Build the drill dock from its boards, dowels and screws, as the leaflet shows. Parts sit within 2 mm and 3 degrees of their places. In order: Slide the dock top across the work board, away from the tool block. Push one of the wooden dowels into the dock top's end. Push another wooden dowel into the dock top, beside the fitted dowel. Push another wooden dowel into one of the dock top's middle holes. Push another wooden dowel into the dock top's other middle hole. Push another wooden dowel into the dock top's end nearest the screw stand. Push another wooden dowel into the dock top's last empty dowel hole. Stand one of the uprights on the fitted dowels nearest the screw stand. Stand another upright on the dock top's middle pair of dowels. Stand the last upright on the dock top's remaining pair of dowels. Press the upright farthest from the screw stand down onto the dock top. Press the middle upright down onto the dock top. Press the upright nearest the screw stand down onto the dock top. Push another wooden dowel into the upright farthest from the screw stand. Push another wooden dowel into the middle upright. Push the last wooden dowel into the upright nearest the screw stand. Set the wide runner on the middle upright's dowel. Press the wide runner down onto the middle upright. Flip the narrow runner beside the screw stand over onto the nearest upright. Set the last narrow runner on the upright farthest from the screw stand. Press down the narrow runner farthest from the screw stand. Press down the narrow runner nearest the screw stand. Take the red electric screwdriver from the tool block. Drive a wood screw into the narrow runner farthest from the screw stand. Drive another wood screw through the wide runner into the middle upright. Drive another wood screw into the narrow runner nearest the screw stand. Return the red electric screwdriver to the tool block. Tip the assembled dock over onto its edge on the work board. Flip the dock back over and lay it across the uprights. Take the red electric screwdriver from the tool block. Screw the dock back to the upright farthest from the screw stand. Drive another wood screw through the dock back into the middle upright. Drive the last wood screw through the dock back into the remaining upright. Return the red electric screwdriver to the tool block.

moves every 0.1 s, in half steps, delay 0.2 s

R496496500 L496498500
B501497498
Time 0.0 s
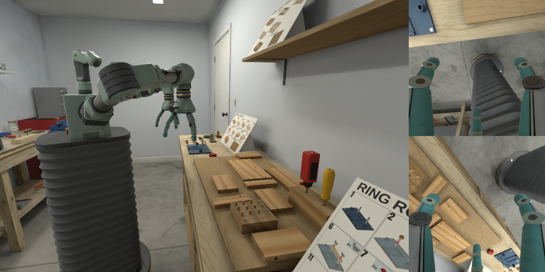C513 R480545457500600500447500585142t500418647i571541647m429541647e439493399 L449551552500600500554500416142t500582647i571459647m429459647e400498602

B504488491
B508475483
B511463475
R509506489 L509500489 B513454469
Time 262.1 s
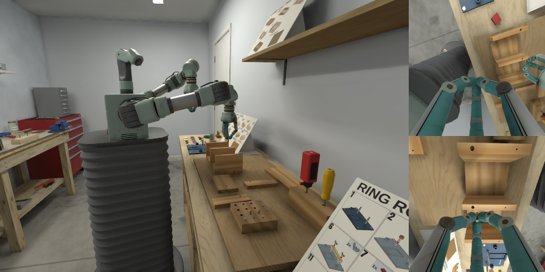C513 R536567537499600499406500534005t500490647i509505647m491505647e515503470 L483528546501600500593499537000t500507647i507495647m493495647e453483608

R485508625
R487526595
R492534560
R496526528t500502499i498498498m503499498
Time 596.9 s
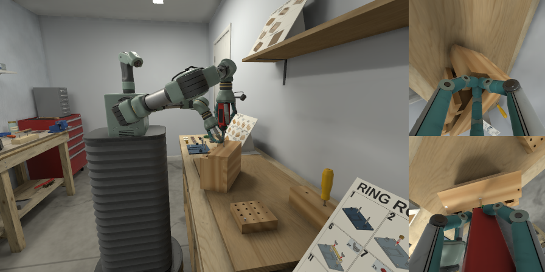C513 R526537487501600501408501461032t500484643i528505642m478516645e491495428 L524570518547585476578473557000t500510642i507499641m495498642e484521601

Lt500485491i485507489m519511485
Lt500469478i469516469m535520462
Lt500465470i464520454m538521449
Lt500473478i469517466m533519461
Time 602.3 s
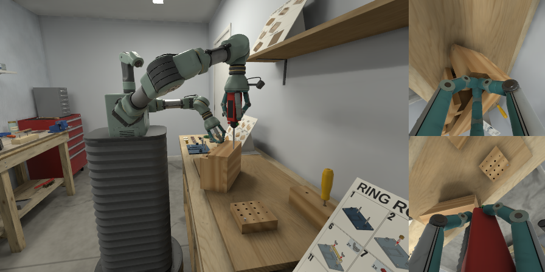C513 R531524435500600502408501461032t500484643i528505643m478515645e470488406 L525570518547585476578473557000t500507641i506499640m496498641e484521601

R508554386i458486470m545472456 Lt500487491i483508487m518511484
R508572396 Lt500493495i490505493m511508491
R507592404498500502500 Lt500499499i497501499m504504497
R505604410 Lt500504502i504497503m497500502
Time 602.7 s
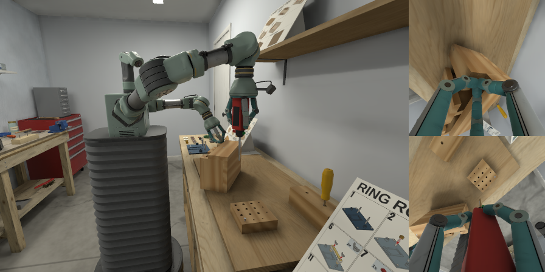C513 R533530414500600502408501461032t500484643i528505643m478515645e466492401 L525570518547585476578473557000t500507641i506499640m496498641e484521601

R504610414 Lt500505503i506496504m495498503
R504610422 Li506496504
R502606440 Lt500489494i490505493m514508490
R501590460500500498500 Lt500472481i472515474m532518468
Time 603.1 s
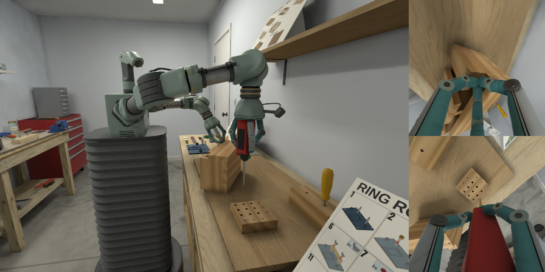C513 R534546399499600502408500461032t500484643i528505643m478516645e465500397 L525570518547585476578473557002t500512643i507498641m492498644e484521601

R497556480 Lt500465469i464520454m538521449
R496524494 Lt500470475i468517463m534519458
Lt500476481i473514472m530516468
Lt500481486i478511480m525513477
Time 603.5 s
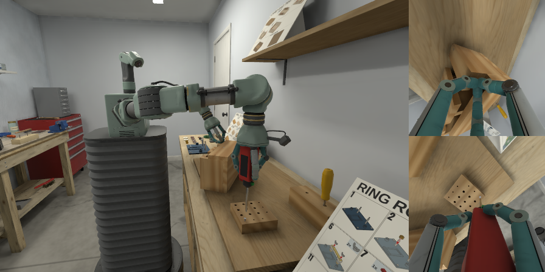C513 R535562390499600502408500461032t500484643i528505643m478516645e464508395 L525570518547585476578473557000t500508641i505500640m496499641e484521601

Lt500487491i484508487m519510484
Lt500492495i490505493m512507491
Lt500498499i497501499m505503497
Lt500504501i504497503m497499502
R494498506 Lt500506502i507496504m495497503
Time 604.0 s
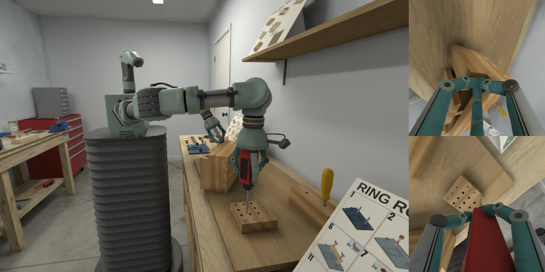C513 R535563390500600502408500461032t500484643i528505643m478516645e464509395 L525570518547585476578473557000t500508641i506499640m495498641e484521601

R491502507 Li506496504
Lt500492497i494503497m510505494
R494498506 Lt500474484i475513478m530517473
Lt500464470i464519456m539522451
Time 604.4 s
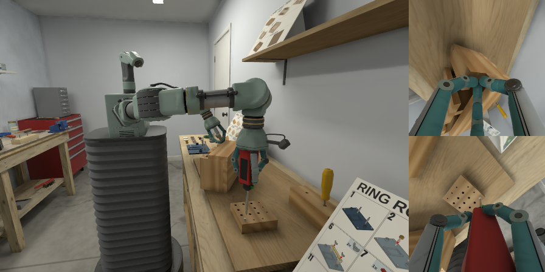C513 R535564390500600502408500461032t500484643i528505643m478516645e464509394 L525570518547585476578473557005t500514643i508498641m491496644e484521601

Ri458485470m545473456 Lt500469474i467518460m535520456
Lt500475480i471516470m530517466
Lt500480485i476513478m525514475
Lt500486489i482510485m520511482
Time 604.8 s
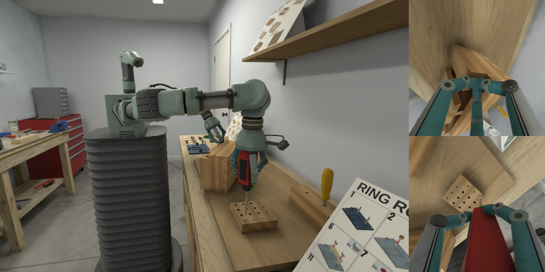C513 R534564391500600502408500461032t500484643i528505643m478516645e463510394 L525570518547585476578474557000t500507641i506499640m496498641e484521601

R496496502 Lt500491494i489506492m513507490
R496502504 Lt500497498i496502498m506504496
R496510504 Lt500503501i503498502m499499501
R496516504 Lt500506502i507496504m495497503
R498516502 Lt500504502
R498510502 Lt500494498i497502498m506503496
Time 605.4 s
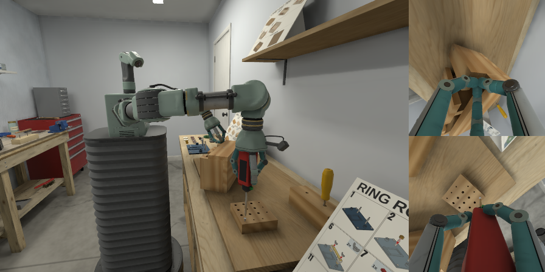C513 R534565391499600502408500461032t500484643i528504642m478516645e463510394 L525570518547585476578473557000t500510642i507499641m494498642e484521601

Lt500476486i477512481m527515476
Lt500465472i465519459m538522453
hold
Lt500474479i471516470m530518466
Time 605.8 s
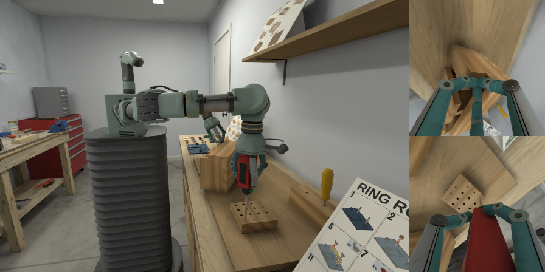C513 R534567391500600502408500461032t500484643i528504642m479516645e464511394 L524570518547585476578473557000t500508642i506499640m495498642e484521601

R496496500 Lt500479484i475512477m525515474
R496482502 Lt500485489i481509485m519512482
R496466502 Lt500490493i487505491m513508489
R496442502 Lt500496497i494501497m506505495
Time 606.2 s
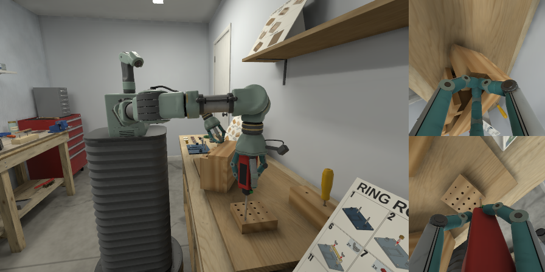C513 R534567391499600502408500461032t500484643i528504642m479516645e464511394 L525570518547585476578473557000t500507641i506500639m497498641e484521601

R496428504 Lt500502501i501497503m499500501
R496430504 Lt500506503i506494505m495498504
R496442504 Lt500505502
R496462504 Lt500496497i496500498m506504496
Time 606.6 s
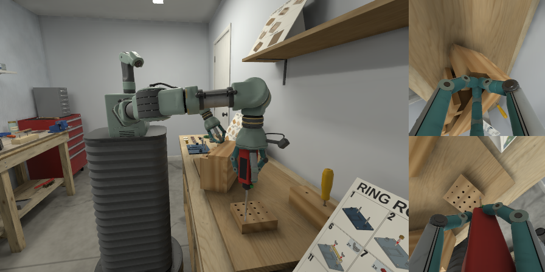C513 R534561391500600502408501461032t500484643i528504642m479516645e463509394 L525570518547585476578473557000t500510642i507499640m495497642e484521601

Lt500477485i477512480m527516475
Lt500465471i466519458m537521452
Lt500469474
Lt500475480i472515470m530517465
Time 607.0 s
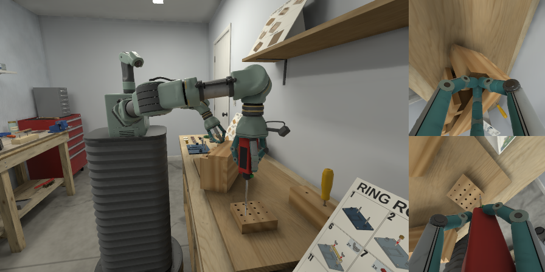C513 R534555391500600502408500461032t500484643i528504642m479516645e464505395 L525570518547585476578474557000t500509641i506499640m495498642e484521601

Lt500480485i477512478m525514474
Lt500486490i483509485m520510482
Lt500491494i489506492m514507489
Lt500497498i495503498m507504496
Lt500503501i502499503m500500501
Lt500506503i507496505m496497504
hold
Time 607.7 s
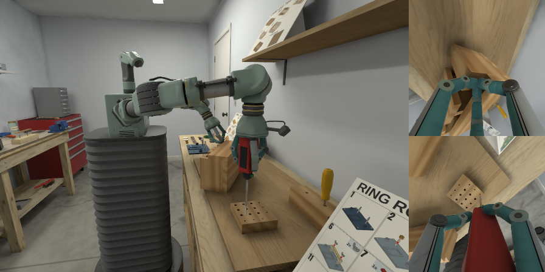C513 R534555391500600502408500461032t500484643i528504642m479516645e464505395 L525570518547585476578473557000t500508641i506498640m495498642e484521601

R496492504500498500500 Lt500495498i497502498m506503496
R491484519500490500500 Lt500476485i478512480m527516474
R483474539500480500500 Lt500465472i466519459m537521452
R470454576500462500500 Lt500468473i467518459m535520454
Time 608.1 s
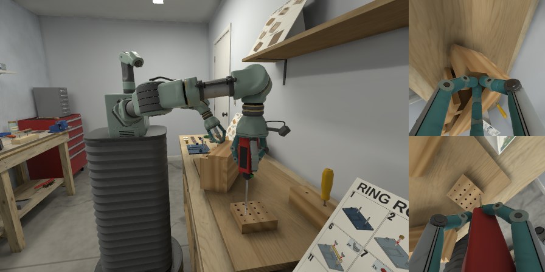C513 R534555391500600502408500461032t500484643i528504642m479516645e464505395 L525570518547585476578473557003t500512643i507498641m493496644e484521601

R458436607500446500500 Lt500474479i471515469m530518465
R450424629500434500500 Lt500480484i476512477m525515474
R448420635500430500500 Lt500485489i482509485m520512482
R448422633500432500500 Lt500491494i487506491m514509489
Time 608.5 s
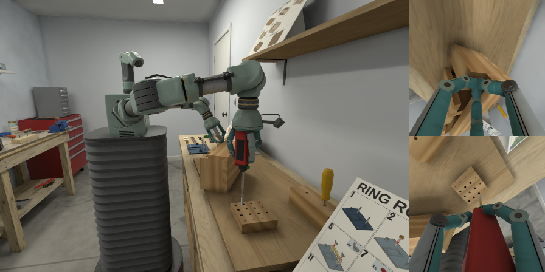C513 R531550400499600502416501446032t500484643i528504642m479516645e462503394 L525570518547585476578474557000t500506641i506499639m496497641e484521601

R451424627500434500500 Lt500497497i494502497m507505495
R453428621500436500500 Lt500502501i501498502m500501500
R455430615502440502500 Lt500506503i506495505m495498504
R458432611502442502500 Lm496498503
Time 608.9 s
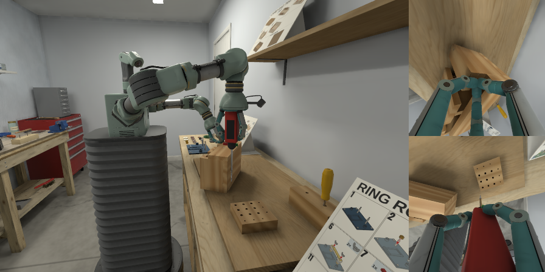C513 R524538421499600501442501419032t500484643i528504642m479516645e461497396 L525570518547585476578473557000t500508641i506499640m495497642e484521601

R458434609502442502500 Lt500498499i499499500m504503498
R458434613500442500500 Lt500479486i479511482m525515477
R456436613500440500500 Lt500466472i465519461m538522454
R463460598500450500500 Lt500469473i466518459m536520454
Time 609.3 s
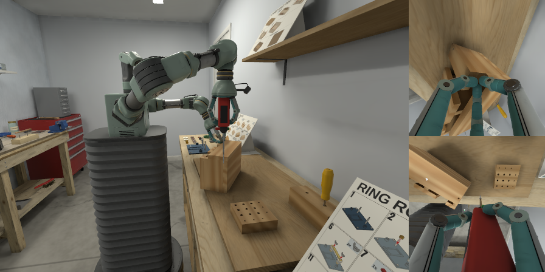C513 R518528439498600501472501404032t500484643i528504642m479516645e463490401 L525570518547585476578473557003t500513644i508498641m492496644e484521601

R471488572500462500500 Lt500474479i471516469m531517464
R481508543502478502500 Lt500480484i475513477m526514473
Lt500485489i481509484m521511481
Lt500491494i487506491m515507489
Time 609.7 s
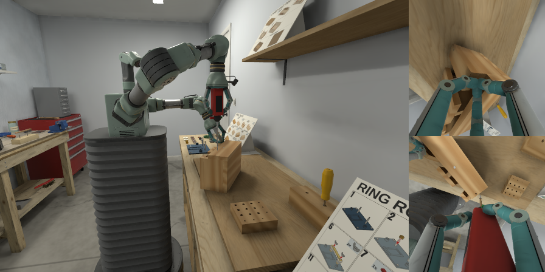C513 R513521455498600500501500400032t500484643i528504642m479516645e467483407 L525570518547585476578474557000t500507641i506499639m496498641e484521601

Lt500497497i494502497m508504495
Lt500502501i501498502m501500500
Lt500506503i507495505m495497504
Lm496497503
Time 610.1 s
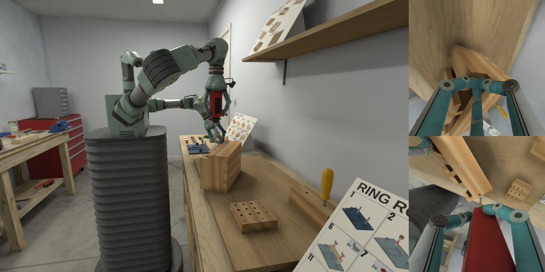C513 R512522457497600501506501400032t500484643i528504642m479516645e468484407 L525570518547585476578473557000t500509641i506499640m495498642e484521601

Lt500495498i497501498m506503496
Lt500476485i478512480m527515475
R498496502498500498500 Lt500464472i466519459m537521453
Lt500470475i468518463m534519458
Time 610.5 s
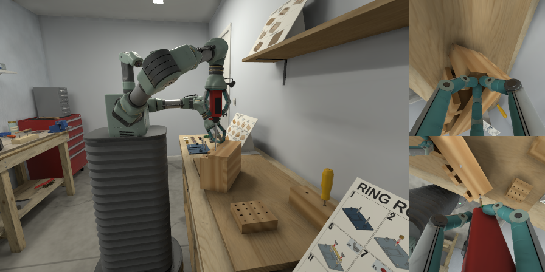C513 R512522457497600501506501400032t500484643i528504642m479516645e468484407 L525570518547585476578473557003t500512643i507498641m493496644e484521601

Lt500476481i473515472m529516468
Lt500482486i478511480m523513477
R496494502500500500500 Lt500488491i484508487m518510485
Lt500493495i490505493m512507491
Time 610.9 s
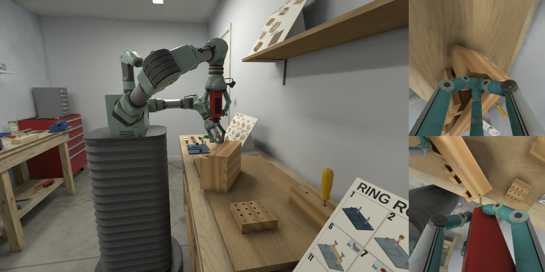C513 R512522457498600501506501400032t500484643i528504642m479516645e468484407 L525570518547585476578473557000t500506641i506498639m496497641e484521601

Lt500499499i497501499m505503497
Lt500505502i504497504m497499502
Lt500506503i506496505m495498504
hold
Lt500489494i489505493m514508490
Lt500472481i472515474m533519468
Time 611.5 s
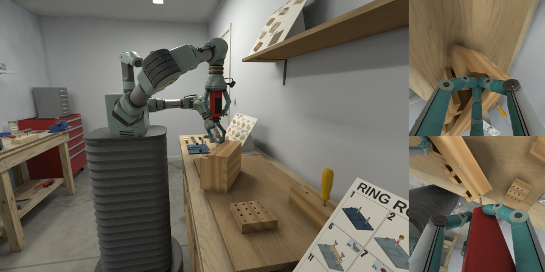C513 R512522457498600501506501400032t500484643i528504642m479516645e468484407 L525570518547585476578473557003t500512643i507498641m493496644e484521601

Lt500465469i464520454m539522448
Ri458487470 Lt500471475i468518462m534519457
Lt500477481i472515471m530517467
Lt500482486i477511479m524513476
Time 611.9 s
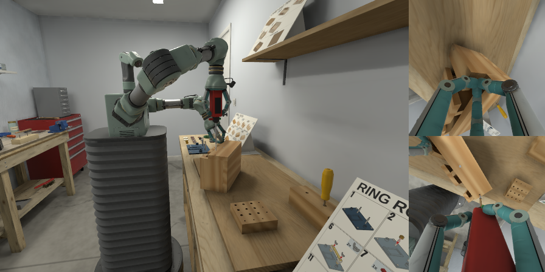C513 R512522457498600501506501400032t500484643i528504642m479516645e468484407 L525570518547585476578474557000t500507641i506499640m496498642e484521601

Lt500487491i483508487m519510484
Lt500493495i490505493m512506491
Lt500499499i497501499m505503497
Lt500505502i504497504m498499502
Lt500506503i506496505m496497503
R496500504 Lt500504502i506496504
R494510506 Lt500492496i495502496m509505493
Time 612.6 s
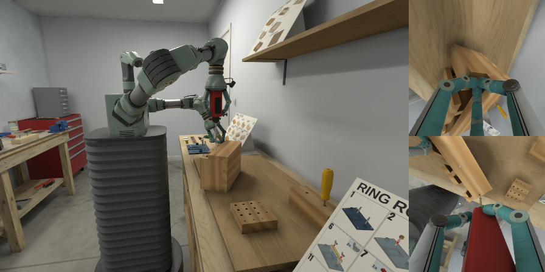C513 R512522457498600501506501400032t500484643i528505642m479516645e468484407 L525570518547585476578473557000t500510642i507498641m494497643e484521601

R494516506 Lt500474484i476513478m528516473
R494518506 Lt500464470i465519456m537522450
R496516504 Lt500470474i468518461m534520457
R496514502 Lt500475480i472515470m529518467
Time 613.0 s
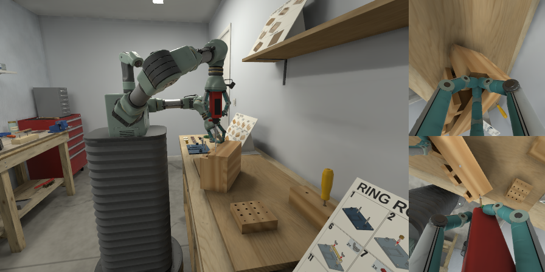C513 R511524458498600501506501400032t500484643i528505642m479516645e468485407 L525570518547585476578474557000t500508641i506499640m495498642e484521601

R496510502 Lt500481486i477512479m524515476
Lt500486490i483508486m518512483
Lt500492494i488505492m512508490
Lt500498498i495501498m505505496
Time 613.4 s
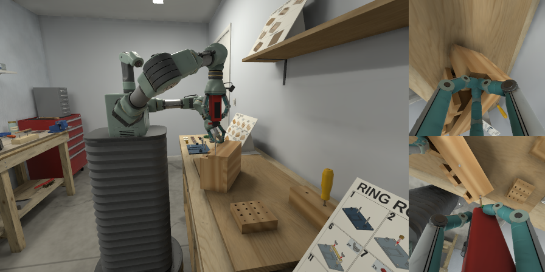C513 R511527458498600501506501400032t500484643i528505642m479516645e468487406 L525570518547585476578473557000t500506641i506499639m496497641e484521601

Lt500504502i502497504m498501502
Lt500506503i506495505m495498504
hold
R498502502 Lt500491495i493503495m510506492
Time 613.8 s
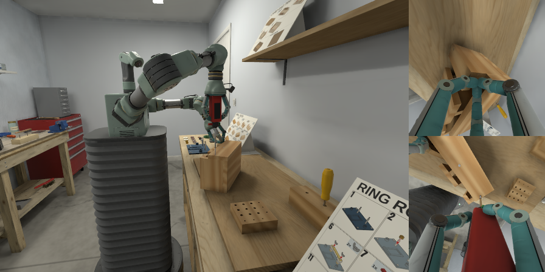C513 R511528458498600501506501400032t500484643i528505642m479516645e468487406 L525570518547585476578473557000t500510642i507498640m494497642e484521601

R498510502 Lt500473482i475513476m530517470
R498520502 Lt500464470i464519455m538522449
R496524502 Lt500470475i468517462m533520458
R496524502 Lt500476481i473515472m529517468
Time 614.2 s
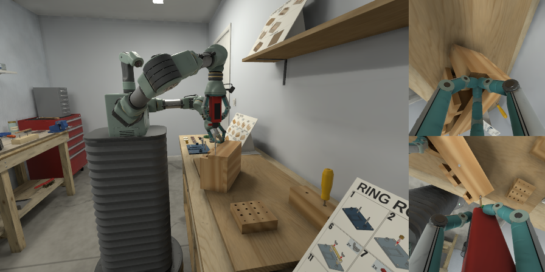C513 R511528458498600501506501400032t500484643i528505642m479516645e469488406 L525570518547585476578474557000t500508641i506499640m495498641e484521601

R496524502 Lt500481486i478512480m524514477
R496524502 Lt500487490i484509487m518510484
R498524500m544471456 Lt500492495i490505493m513507491
Lt500498498i496502499m506503497
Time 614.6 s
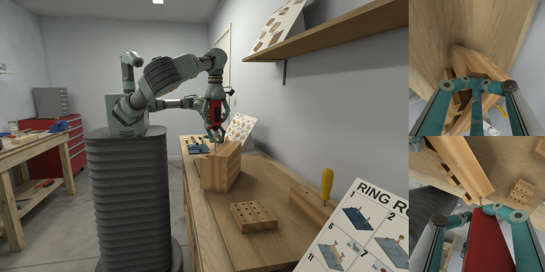C513 R511531458498600501506501400032t500484643i528505642m479516645e469489405 L524570518547585476578473557000t500506641i506498639m496498641e484521601

R502526498 Lt500504501i504498503m498499502
Lt500506503i506496505m496498504
Lm496498503
R500526496 Lt500491496i492504495m511506492
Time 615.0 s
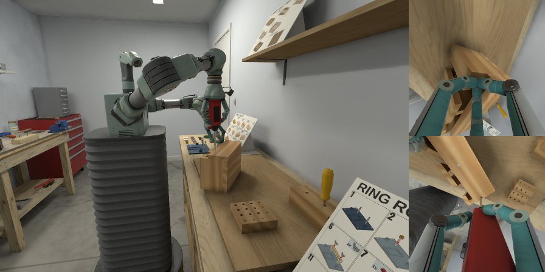C513 R511531458499600500506500400032t500484643i528505642m478516645e469490405 L524570518547585476578473557000t500510642i507498641m494497642e484521601

Lt500473482i474514475m530517470
R502528496 Lt500464469i464520454m538521449
Lt500470475i468518462m533519458
Lt500476481i473515472m528517468
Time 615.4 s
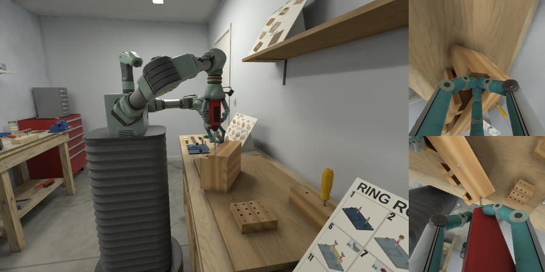C513 R511531459499600500506500400032t500484643i528504642m478516645e469489405 L524570518547585476578473557000t500508642i506498640m495498642e484521601

R500530494 Lt500481486i478512480m523514477
Lt500487490i484509486m517511484
Lt500492495i490506493m511508491
R500532494 Lt500498498i496502498m505505497
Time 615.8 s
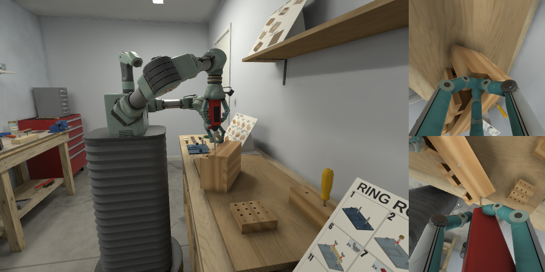C513 R511531459498600500506500400032t500484643i528504642m478516645e470489405 L524570518547585476578473557000t500506641i506499639m496497641e484521601

Lt500504501i503498503m498500502
Lt500506503i506496505m495498504
R502534494 Lt500504502
Lt500491496i491505495m511507493
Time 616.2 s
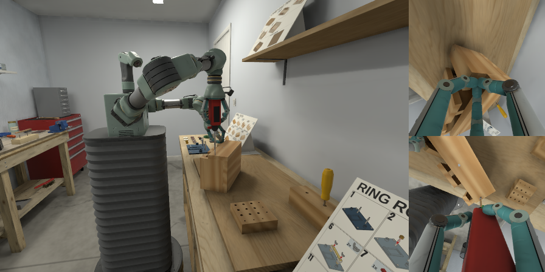C513 R511531459499600500506500400032t500484643i528504642m478516645e469490405 L524570518547585476578473557000t500510642i507498641m494497642e484521601

Lt500473482i473515475m531518470
Lt500465469i463520453m539522448
R500536494 Lt500470474i467518461m535520456
Lt500476480i471515470m530517466
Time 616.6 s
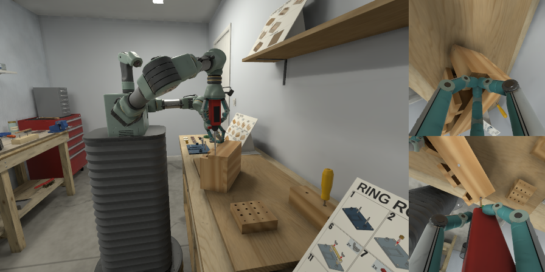C513 R511531459499600500506500400031t500484643i528504642m478516645e469490405 L524570519547585476578473557000t500508642i506499641m495498642e484521601

Lt500481486i476512479m525514476
Lt500487490i482508486m519510483
Lt500492494i489505492m512507490
R502536494 Lt500498498i496501498m505503496
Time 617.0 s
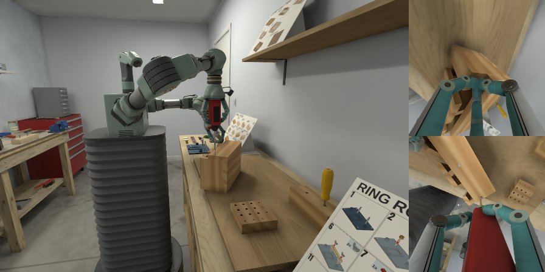C513 R511531459499600500506500400031t500484643i528504642m478516645e470490405 L524570519547585476578473557000t500507641i506499640m496498641e484521601

Lt500504502i503497503m498499502
Lt500506503i506496505m495497504
Li505496504m496498503
Lt500489494i489505493m514508490
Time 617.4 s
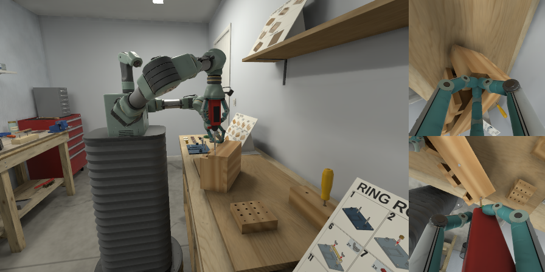C513 R511531459499600500506500400031t500484643i528504642m478516645e470490405 L524570519547585476578473557000t500510642i507498641m495497642e484521601

R502532494 Lt500472481i471515473m532519468
R502524494 Lt500465469i463520453m538522448
R503518492 Lt500471475i467518461m534520457
R501510492 Lt500477481i472516470m529518466
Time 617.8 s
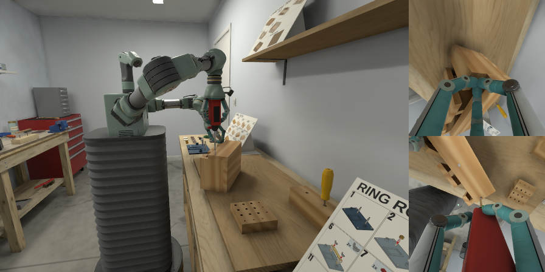C513 R511531459499600500506500400031t500484643i528504642m478516645e470489406 L524570519547585476578473557000t500508641i506499641m496498642e484521601

R500504494 Lt500482486i477512478m524515475
R498496496 Lt500487491i482509486m518511483
R494486500 Lt500493495i489504492m512507490
R494480502 Lt500498499i496501498m505503496
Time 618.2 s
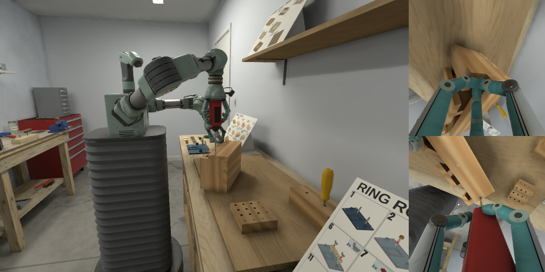C513 R512532458498600500506500400031t500484643i528504642m479516645e469489405 L525570518547585476578474557000t500507640i506499640m496498641e484521601

R494478504 Lt500504502i503497503m498499502
Lt500506503i506495505m495498504
R496488504 Lm496498503
Lt500491496i492503495m510506492
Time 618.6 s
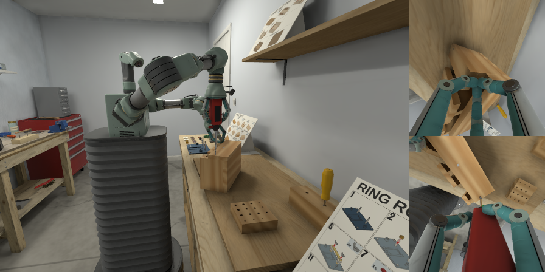C513 R511530458498600501506501400031t500484643i528504642m479516645e469489405 L525570518547585476578473557000t500510642i507499641m495497642e484521601

Lt500473483i474514476m530517470
Lt500464469i464520453m538522448
Lt500470475i468517462m533519458
Lt500476481i473515472m528517469
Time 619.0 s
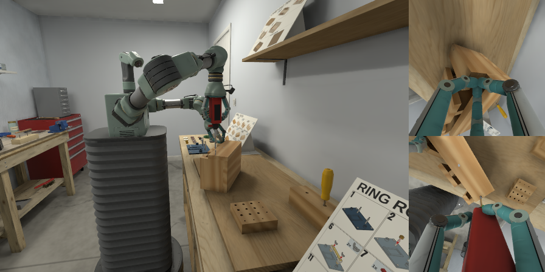C513 R511529458498600501506501400031t500484643i528504642m479516645e469488405 L525570518547585476578474557000t500508641i506499640m495498642e484521601

Lt500482486i479512480m523513477
Lt500487491i484509487m518510485
R496496502498500498500 Lt500493495i490505493m511507491
Lt500499499i497502499m505503498
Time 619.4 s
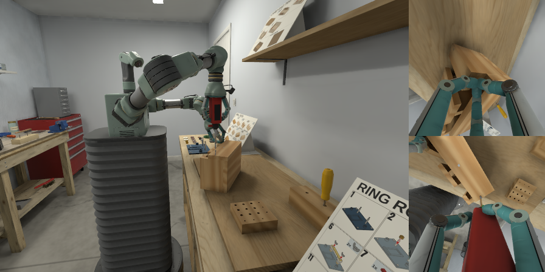C513 R511529458498600501505501400031t500484643i528504642m479516645e469488405 L525570518547585476578473557000t500507641i506499640m496497641e484521601

Lt500505502i504498504m497499503
Lt500506503i506496505m495498504
Lt500504502
R496496504 Lt500487493i488506491m516509488
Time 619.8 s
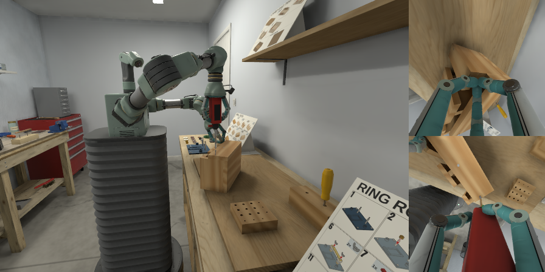C513 R511529458498600500506500400031t500484643i528504642m479516645e469488405 L525570518547585476578473557001t500511643i507498641m493497643e484521601

Lt500470479i471516471m534519465
Lt500465470i464520454m538521449
Lt500471476i468518464m533519459
Lt500477481i473515472m529517468
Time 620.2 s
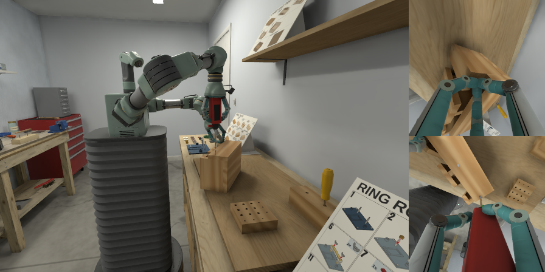C513 R511529458498600500505500400031t500484643i528504642m479516645e469488405 L525570518547585476578474557000t500507641i506499640m496498642e484521601

Lt500483487i478511480m523514477
Lt500488491i484508487m518510484
R496498502 Lt500494495i491504493m511506491
R496504502 Lt500499499i498500499m504502497
R496512502 Lt500505503i505496505m497498503
R498516502 Lt500506503i506496505m495498504
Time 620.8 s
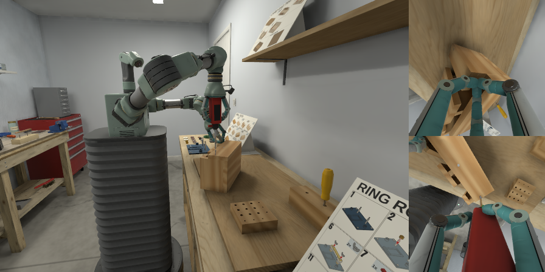C513 R511530458498600500506500400031t500484643i528504642m479516645e469488405 L525570518547585476578473557000t500508641i507499640m495497642e484521601

R498518502
R498520502 Lt500487493i487506491m516509488
R496518502 Lt500470480i471516472m534519465
R498520500 Lt500465469i464520454m538521448
